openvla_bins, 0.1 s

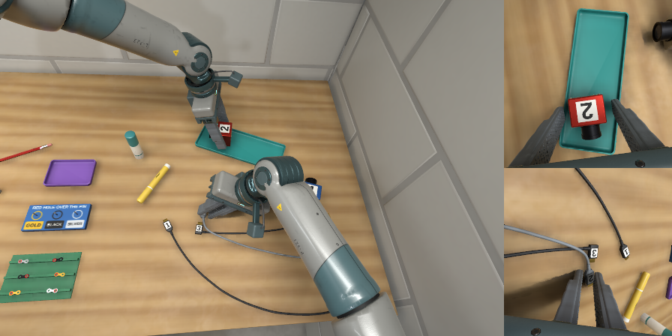R -109 106 673, -60 35 72, -79 -40 -47, 18. L -84 -101 783, 17 51 84, -4 86 -51, 77. Camera 660, 10 -51 -85

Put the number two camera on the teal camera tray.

128 127 127 128 128 128 36 128 128 127 128 128 128 152
